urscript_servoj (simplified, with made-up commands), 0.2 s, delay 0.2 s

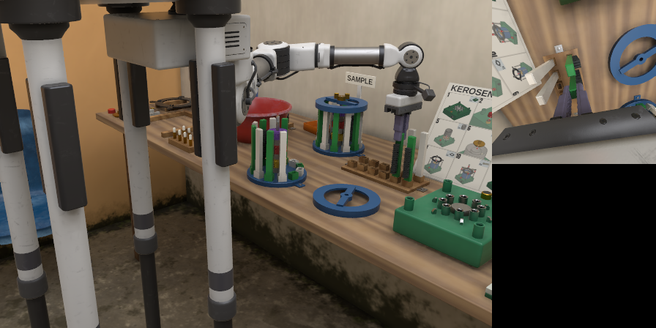R joints -36 95 89 86 84 92 40, 808 -72 151, -1 -1 -100, -100 0 1, 11. Torso joints 647. Base. Camera -345 -803 558, 59 73 -35, 78 -63 0
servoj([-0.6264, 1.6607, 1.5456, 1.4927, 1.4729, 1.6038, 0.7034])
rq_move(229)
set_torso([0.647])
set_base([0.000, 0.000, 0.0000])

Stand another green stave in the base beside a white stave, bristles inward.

servoj([-0.6266, 1.6853, 1.5218, 1.4851, 1.4475, 1.6288, 0.7117])
rq_move(255)
